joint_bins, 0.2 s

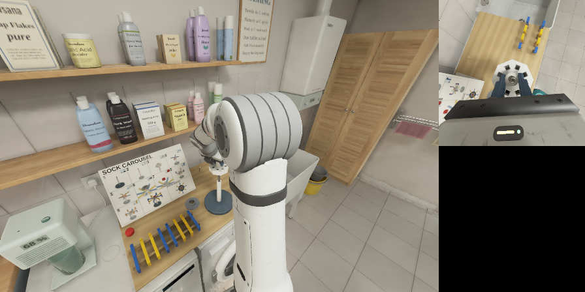R joints 3 10 114 -38 41 76, 564 -122 1194, 31 -43 -85, -81 -59 1, 26. Torso joints 604. Base. Camera 6 114 1658, 78 -34 -52, -40 -92 0

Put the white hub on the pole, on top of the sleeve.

128 132 132 122 122 136 0 128 128 128 128
